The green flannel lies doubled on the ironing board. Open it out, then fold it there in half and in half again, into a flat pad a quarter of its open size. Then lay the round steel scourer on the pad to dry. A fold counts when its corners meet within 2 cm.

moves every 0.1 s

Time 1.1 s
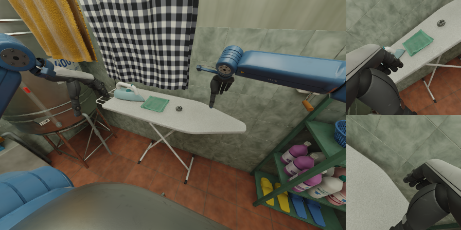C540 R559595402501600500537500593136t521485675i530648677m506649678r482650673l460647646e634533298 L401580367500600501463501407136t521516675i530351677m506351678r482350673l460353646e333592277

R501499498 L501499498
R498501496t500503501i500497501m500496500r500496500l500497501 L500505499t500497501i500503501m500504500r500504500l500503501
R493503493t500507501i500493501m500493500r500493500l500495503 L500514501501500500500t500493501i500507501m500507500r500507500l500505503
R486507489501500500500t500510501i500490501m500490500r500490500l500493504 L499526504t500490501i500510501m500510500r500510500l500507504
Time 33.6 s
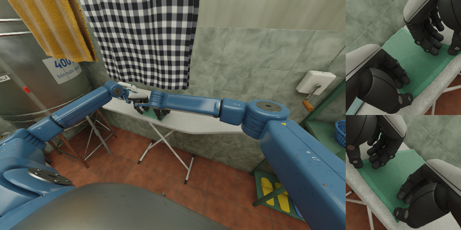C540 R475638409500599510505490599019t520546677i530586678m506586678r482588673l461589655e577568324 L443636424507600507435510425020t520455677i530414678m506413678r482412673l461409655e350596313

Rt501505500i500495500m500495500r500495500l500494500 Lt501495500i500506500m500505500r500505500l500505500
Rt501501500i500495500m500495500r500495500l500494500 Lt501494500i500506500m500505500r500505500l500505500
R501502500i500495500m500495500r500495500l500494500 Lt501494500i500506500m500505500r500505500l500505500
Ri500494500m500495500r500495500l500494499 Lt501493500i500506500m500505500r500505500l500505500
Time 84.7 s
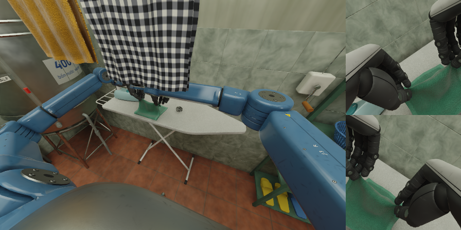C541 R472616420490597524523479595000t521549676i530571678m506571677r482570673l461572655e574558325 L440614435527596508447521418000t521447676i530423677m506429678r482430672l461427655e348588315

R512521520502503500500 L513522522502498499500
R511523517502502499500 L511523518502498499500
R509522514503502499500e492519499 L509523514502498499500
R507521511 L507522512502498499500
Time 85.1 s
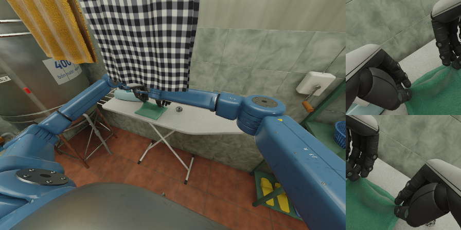C541 R476626428492596526525477594000t521549676i530571678m506571677r482570673l461572655e572564325 L444625444528595509449523417000t521447676i530423677m506429678r482430672l461427655e356598320

R506521509502502500500 L506521510
R505518507 L505518508501499499500
R504514505501501500500 L504514505501499499500
R503506503 L502507502
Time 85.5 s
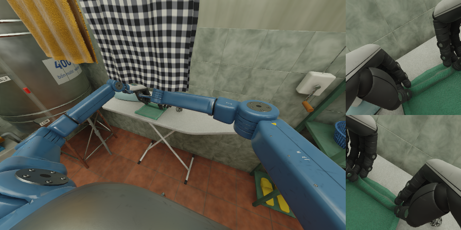C541 R478633432492596527527476593000t521549676i530571678m506571677r482570673l461572655e570568324 L446632447529595510450524417000t521447676i530423677m506429678r482430672l461427655e360603321

hold
hold
hold
hold
hold
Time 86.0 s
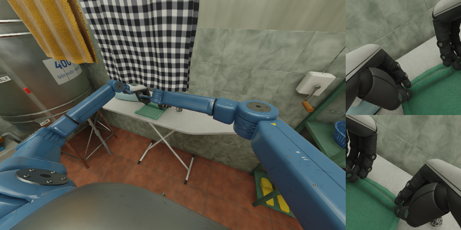C540 R478634432492596527527475593000t521549676i530571678m506571677r482570673l461572655e570569324 L446633448529595511451525417000t521447676i530423677m506429678r482430672l461427655e360604322

R500500499 L500499499
hold
L500498499
R501498499
hold
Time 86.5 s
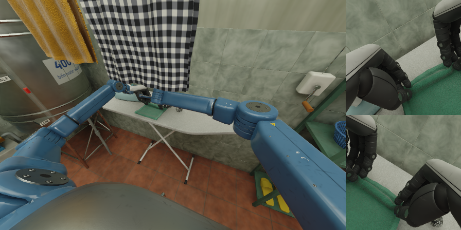C541 R478634432493596527527475593000t521549676i530571678m506571677r482570673l461572655e570569324 L446633448529595511451525417000t521447676i530423677m506429678r482430672l461427655e360604322

L501499499
hold
R500499498503500499500 L500499498502500499500
R500500497508500498500 L500499498507500496500
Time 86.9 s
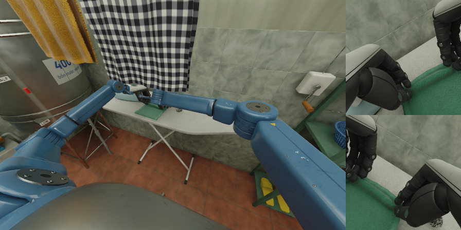C541 R478634432493595529527474593000t521549676i530571678m506571677r482570673l461572655e570569324 L446633448530595512451526417000t521447676i530423677m506429678r482430672l461427655e360604321

R500501497511500497500e499513498 L500500498510500494500
R501502497512500496500 L500501498511499493500
R501503499511500497500 L501503499510500493500
R501504500510500498500 L502506501508500494500
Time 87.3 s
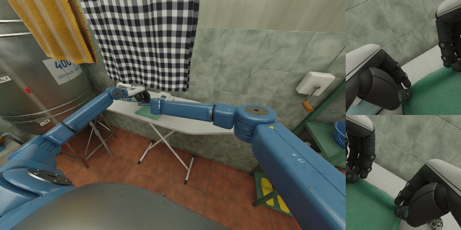C540 R478635433497590544525458587000t521549676i530571678m506571677r482570673l461572655e571572324 L446633449538589526454542422000t521447676i530423677m506429678r482430672l461427655e357608314

R502505500507500498500e494504500 L501505502506500496500
Re493501501
hold
hold
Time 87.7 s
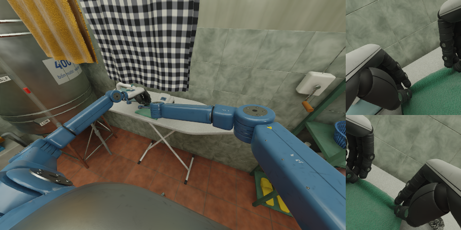C540 R479636434499587550524452584000t521550676i530571678m506571678r482570673l461572655e570573324 L446635450541586530456548424000t522446676i530423677m506429678r482430672l461427655e358611312

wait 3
Rt500503500i499500500m500503500r500504500l500504500 Lt500500499i500499500m500498500r500496500l499496500
Rt500501500i500509501m500509500r500509500l500511500 Lt500503500i500495500m500491500r500490500l499490500
Rt500498500i499506498m500513500r500513500l502509500 Lt500505501i500493501m500487500l500486500
Ri500514499r500510499l500511500 Lt500505501i500494501m500489500r500489500l501491500
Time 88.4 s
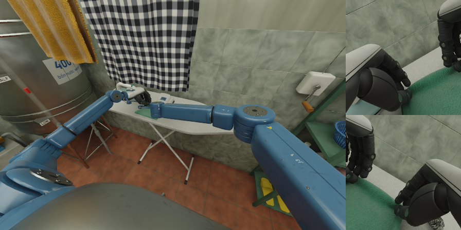C540 R478636434499587550524452584006t521550676i530575679m506579677r482578673l461581655e570573324 L446635450541586530455548424007t522448676i530419678m506421678r482422672l461419655e358611312

Ri500513500r500507500l500507500 Lt500504501r500493500l500493500
Ri500508500 Lt500504501l500497500
Ri500501500 Li500499500
hold
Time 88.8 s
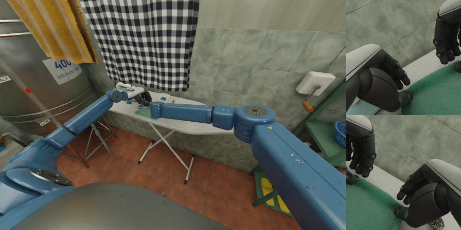C540 R478636434499587550524452584015t521548676i530585678m506585678r482585673l461588655e570573324 L446635450541586530455548424015t521452676i530415678m506415678r482415672l461412655e358611312

Lt499502500
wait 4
R501490500497500501500t500497500i500502500m500503500r500503500l500503500e499504499 L502490500497500503500t500504501i500498500m500498500r500497500l500498500
R503480501493499503500e504503499 L503481501494501506500
R506474500489498504500t500494500i500505500m500506500r500506500l500506500e507495500 L503472501492502508500t500507500i500495500m500494500r500494500l500495500
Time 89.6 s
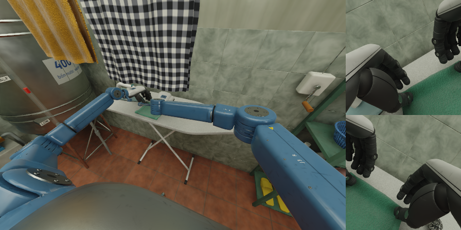C540 R478634434498588547524455586018t521547676i530586678m506586677r482587673l461590655e572573323 L447633450539588527454544423018t521454677i530414678m506415678r482414672l461411655e358608315

R507473498488498504500t500495500i500506500m500505500r500506500l500505500e506487501 L502471499490502509500i500494500m500494500r500494500l500494500
R505474497489498504500l500504500e502487502 L501473499491501508500
R504478497491498503500r500502500 L500478498493501507500
R503487497494498502500 L500487498496501504500
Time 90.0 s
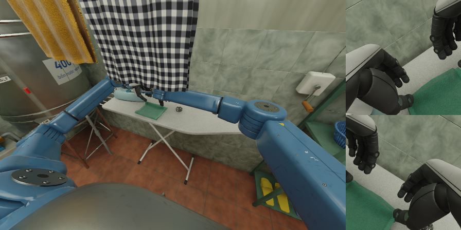C540 R480624433492595531524472593029t521542676i530592678m506592677r482593673l461595655e575568324 L447623450529595514448528419030t521459677i530408678m506408678r482407672l461404655e361600325

hold
hold
R500499499
hold
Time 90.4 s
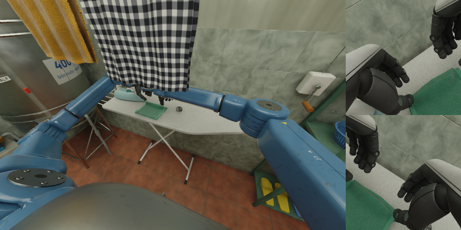C541 R480622432490596527523475594029t521542676i530592678m506592678r482593673l461595655e576567324 L447621449527596512447525419030t521459676i530408678m506408678r482407672l461404655e361599326

hold
hold
L501499498
hold
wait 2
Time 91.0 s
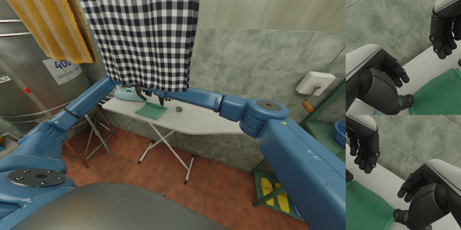C541 R480622432490596528523475594029t521541676i530592678m506592678r482593673l461595655e576567324 L447621449527596512447525419030t521459676i530408678m506408678r482407672l461404655e361600326

R499506502495502502500t500495500i500504500m500504500r500504500l500504500 L502506500496500503500t500503500i500497500m500496500r500497500l500497500
R496515506490504503500t500492500i500507500m500508500r500507500l500508500 L504514502491501505500t500507500i500493500m500493500r500494500l500493500
R493521510487504504500r500507500 L506519504487501507500i500493500m500493500r500493500l500493500
R492523509487504505500i500504500 L505521503487501508500
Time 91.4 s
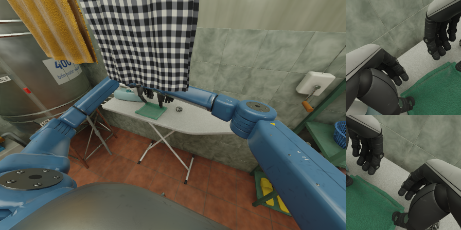C540 R479628435487598515528489595042t521535676i530598678m506598678r482599673l461602655e568569325 L448627450521598500445512417041t521465677i530402678m506402678r482402672l461398655e367600332

R495523504492503503500 L504520500492500505500
R497520498498502501500 L502518496498500502500
R496511490 L497511489
R494503483501500500500 L493503483
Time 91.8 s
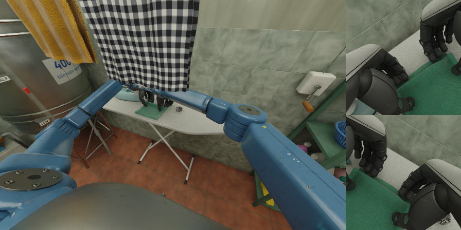C541 R476637433485599508531497595045t521534676i530600678m506600678r482601673l461603655e562572324 L447636447517598492444503417044t521466676i530400678m506400678r482399672l461397655e370601333

R492499480 L492498481
R492499481 L493499481
R493499482 L492499481
R493499482e498506499 L492499481
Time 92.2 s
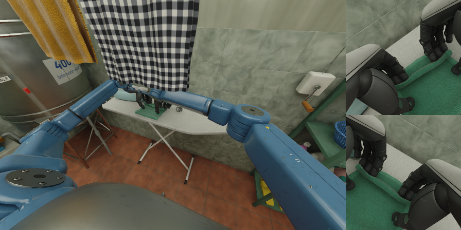C541 R472637426485598509531496595045t521534676i530600678m506600678r482601673l461603655e565573324 L444636440517598493444504417044t521466676i530400678m506401678r482399672l461397655e363600327

R493499482 L493499482
R493499483 L494498484
R496498489 L496498489
hold
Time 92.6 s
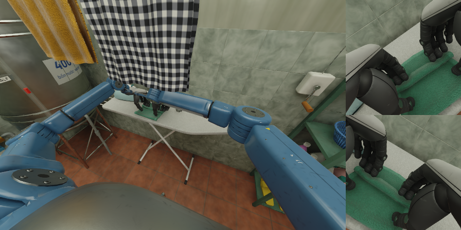C540 R470638421485598509531496595045t521534676i530600678m506600678r482601673l461603655e567574324 L442636435517598493444504417044t521466676i530400678m506400678r482399672l461397655e357597322

hold
hold
L501499499
hold
R500498498 L500498498
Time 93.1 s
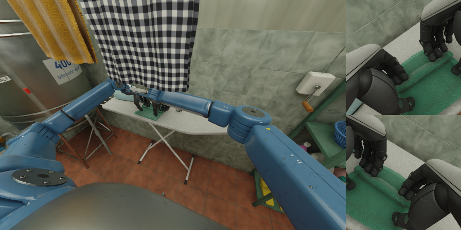C541 R470638421485598508531497595045t521534676i530600678m506600678r482601673l461603655e566574324 L442636435517598493444503417044t521466676i530400678m506400678r482399672l461397655e357597322

R500498498 L499498498
hold
hold
hold
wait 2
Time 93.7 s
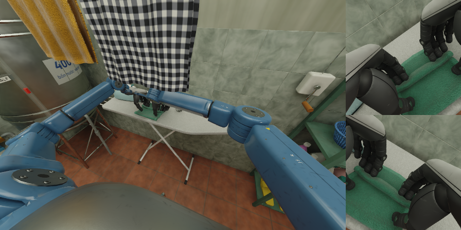C540 R470638421485598508531497595045t521534676i530600678m506600678r482601673l461603655e566574324 L442636435517598493444503417044t521466676i530400678m506400678r482399672l461397655e357597322

R500501496501500500500 L500501497e501507501
R499503494502500499500 L499502495501500499500e499507498
R499503495502500499500
L499499497t501501500
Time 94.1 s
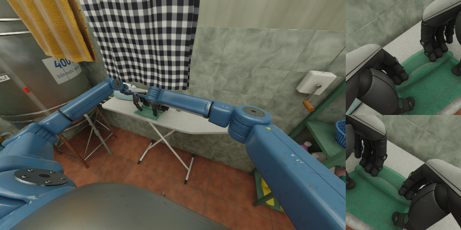C540 R469637420486598511531494595045t521534676i530600678m506600678r482601673l461603655e567574324 L441635434518598494444505417044t521466676i530400678m506400678r482399672l461397655e356596321

Rt500499501
L501499499
Rt500498501i500499500m500500501 Lt501502500
R501499499
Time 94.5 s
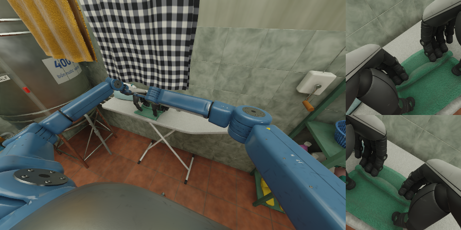C540 R469637420486598510531494595045t521534677i530600678m506600678r482601673l461603655e567574324 L441635434518598493444504417045t521466676i530400678m506400678r482399672l461397655e356596321

R502499501 L501500501t501502501
R503500503 L503501503
R504500506 L504500505t500501501
R505500507m500500499 L505500506
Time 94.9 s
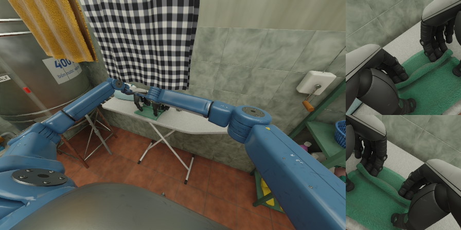C540 R470637421486598510530495595048t521531677i530599678m506600679r482601673l461603655e567574324 L442636436517598493444504417048t522470677i530400678m506400678r482399672l461397655e358598323

R504500505 L503500505t499497500
Rt500502499 Lt499496499
Rt500503499 Lt499495499
R501499499t500504499 Lt499495499
Lt499495499
Rt500503499 L501500499
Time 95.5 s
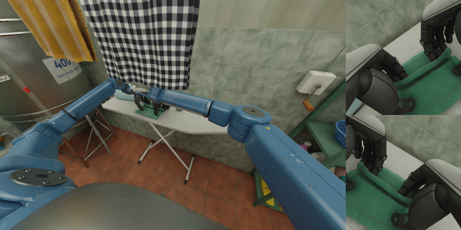C540 R471637423486598510531495595047t522532677i530599678m506600678r482601673l461603655e566574324 L443636437517598493444504417046t522468677i530400678m506400678r482399672l461397655e359598324

Rt500503499
hold
Rt499502500
R501499499i500499500r500497500l500498500
R501500500498500501500t500504500i500497500m500499500r500494500l500494500 L501500499499500501500
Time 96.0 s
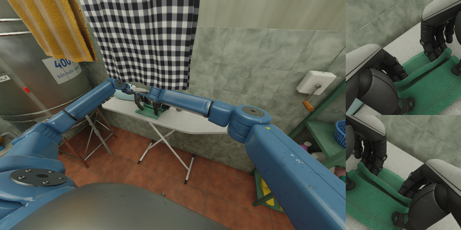C540 R471637423486598510531495595044t522534676i530599678m506600678r482600673l461603655e566574324 L443636437517598493444504417045t521466676i530400678m506400678r482399672l461397655e359598324

R501500500495500502500t500505500 L501500500498500502500t499499500i500499500m500499500r500499500l500499500
R502500501496500502500t500503500r500498500l500498500 L502500501498500502500t499501500i500498500m500497500r500498500l500497500
R502499501t500499500i500501500r500503500l500503500 L502500502t499500500i500499500m500498500r500499500l500499500
R501499502500500500500t499493500i500507500m500504500r500509500l500509500 L502500501t499504500i500496500m500494501r500496500l500496500
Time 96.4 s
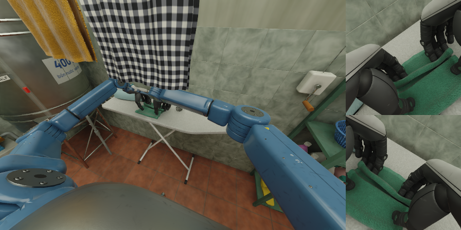C540 R471638423484599505531500595040t522536676i530597678m506598677r482596673l461599655e565574324 L443636438515598490444500417047t521467677i530399678m506400677r482398672l461395655e361599326

R501499502t499497500i500503500m500501500r500504500l500504500 L502499501t500501500i500499500m500496501r500498500l499500500
R501496500501500500500t499495501i500504500m500505501r500505500l500505500 L502496501t500505500i500497500m500492501r500495500l500497500
R501491498502500500500i500501500r500501500l500501500 L501492500t500502500i500500499m500495501r500498501l500499500
R500489497502500499500t500493500i500505500m500507501r500505500l500505500 L500489498501500499500t500506500i500497500m500492501r500496500l500496500
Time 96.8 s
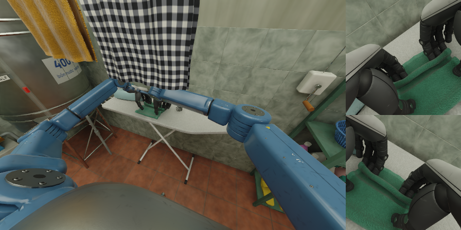C541 R472636424484599506531499595050t521531677i530602678m506603678r482603673l461606655e566573324 L444635438515598490444500417055t521471677i530396678m506393678r482394673l461393655e362599327

R499489495503500499500t500499500i500501500m499500500r500500499l501500500 L499488495502500499500t500502500i500499500m500499500r500499500l500499500
R499490494503500499500t500498500i500503500m500502500r500503500l500503500 L498489494502500499500t500504500i500495500m500499499r500497500l500496500
R499491494503500499500i500501500r500501500l500501500 L498490495t500501500i500498500m500502499r500499500l500498500
R499494495t500496500i500505500m500504500r500505500l500505500 L499494496t500504500i500495500m500498500r500496500l500495500
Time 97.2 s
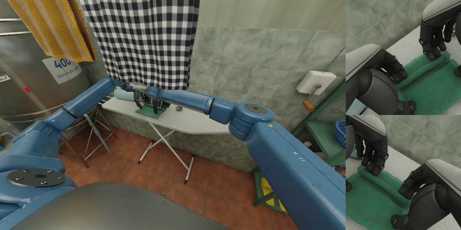C540 R471632423486598511531494595057t521528677i530605678m506606678r482606673l461609655e567571324 L443630437517598493444503417061t521475677i530392678m506392677r482392673l461389655e359597325

R500498496t500500499i499500500m500500499r500501500l500501500 L499498496500500500500t501501500i500499500m500499500r500499500l500499500
R501499497t500497500i500503500m500503500r500503500l500503500 L499499496t501504500i500496500m500496500r500496500l500496500
R500499496t500499500i501500500m500501500r500501500l500501500 L498498496t500501500i500499500m500499500r500499500l500499500
R499498496t500496500i500504500m500504500r500504500l500504500 L499498496t500504500i500496500m500496500r500496500l500496500
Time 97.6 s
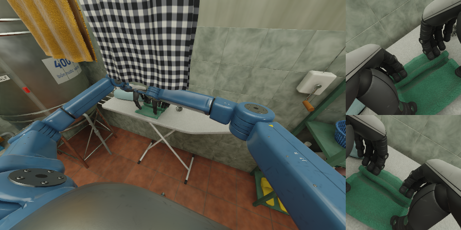C541 R471632421486598511531494595062t521525677i530608678m506608678r482609673l461611655e567571324 L442631436516598493444503417067t521478677i530389678m506389678r482388673l461385655e358596324

R500498496t500499500i500501500m500501500r500501500l500501500 L499498496t500501500i500499500m500499500r500499500l500499500
R500499496t500496500i500504500m500503500r500503500l500503500 L499498496t500504500i500496500m500496500r500496500l500496500
R500499496t500499500i500501500m500501500r500501500l500501500 L499498496t500501500i500499500m500499500r500499500l500499500
R500499496t500496500i500504500m500504500r500504500l500504500 L500499495t500504500i500496500m500496500r500496500l500496500
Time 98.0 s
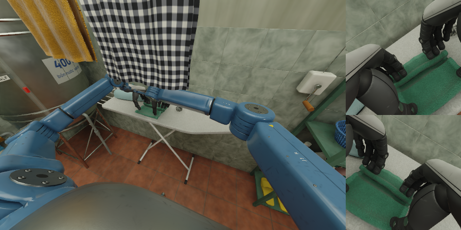C541 R470632420485598511531494595067t521522677i530611678m506611678r482611673l461614655e568571324 L441631434517598493444503417073t521481677i530386678m506386678r482385673l461382655e357595323

R500499496t500499500i500501500m500501500r500501500l500501500 L500499495t500501500i500499500m500499500r500499500l500500499
R500500497502500499500t500496500i500504500m500504500r500504500l500504500 L499500497503500498500t500504500i500496500m500496500r500496500l500497500
R501502498505500498500t501499500i500501500m500501500r500501500l500501500 L500502498505500496500t500501500i500499500m500500501r500499500l500499500
R501503498507500498500t501496500i500504500m500504500r500504500l500504500 L500503498506500495500t500504500i500496500m500497500r500496500l500497500
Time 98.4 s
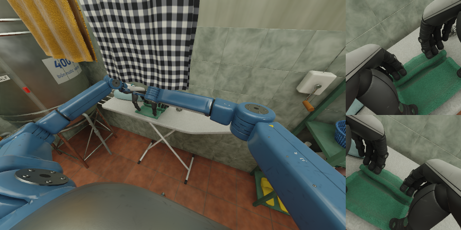C540 R470633420487598515531489595073t521519677i530614678m505614678r482614673l461618655e568571324 L442632434520598497444509417079t521483677i530383678m506383678r482382673l461379655e355595320

R500503499508500498500t500499500i500501500m500501500r500501500l501500500 L500503499507500495500t500501500i500499500m500499500r500499500l500499500
R500503499508500497500t500497500i500503500m500503500r500503500l500503500e496508499 L500503499508500495500t500503500i500498500m500497500r500498500l500498500
R500503498508500497500 L500503498508500495500r500499500l500498500
R500502498506500498500 L500502498
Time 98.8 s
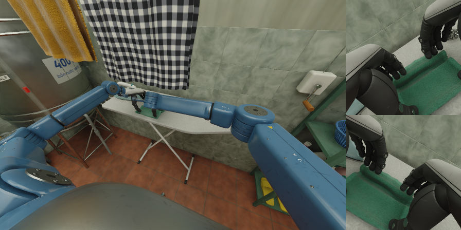C540 R470635421491596527530477593079t521517677i530617678m505617678r482617673l461621655e569573324 L442633435527596508445522419084t521486677i530381678m505381678r482380673l461377655e350596314

R501500499 L501500498502500499500
L501500499
hold
Rt500502500i500499500m500499500r500499500 Lt500499500i500501500m500501500r500501500l500502500
R500500498t500503500r500496500l500496500 L500500498t500497500r500504500l500505500
